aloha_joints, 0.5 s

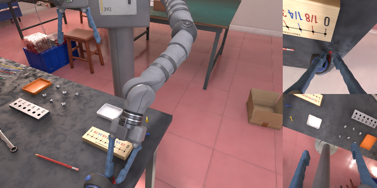R joints 95 40 -74 124 -123 130 -142, 393 -137 287, 0 0 -100, 0 -100 0, 124. L joints 71 8 -88 47 77 -45 29, 791 -7 27, 56 -32 -77, 50 87 0, 22. Camera 1103 52 562, -79 5 -61, 6 100 0
[1.243, 0.135, -1.529, 0.828, 1.336, -0.786, 0.508, 0.18, 1.659, 0.702, -1.295, 2.156, -2.151, 2.275, -2.474, 1.00]

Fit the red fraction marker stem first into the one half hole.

[1.235, 0.106, -1.522, 0.771, 1.345, -0.768, 0.469, 0.18, 1.658, 0.703, -1.294, 2.156, -2.150, 2.275, -2.474, 1.00]
